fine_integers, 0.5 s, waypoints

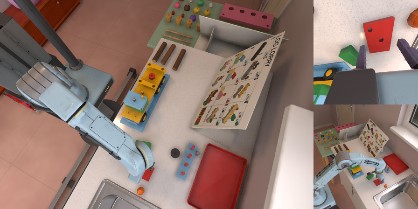R 606 -148 42, 0 0 -100, -2 -100 0, 66. Base. Camera 709 -151 769, -21 32 -92, 90 42 -6
60618,-14834,4150,-31412,238,49,6589,0,0,0

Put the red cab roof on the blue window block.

60546,-15152,1565,-31388,100,-95,6589,-2,-10,-2
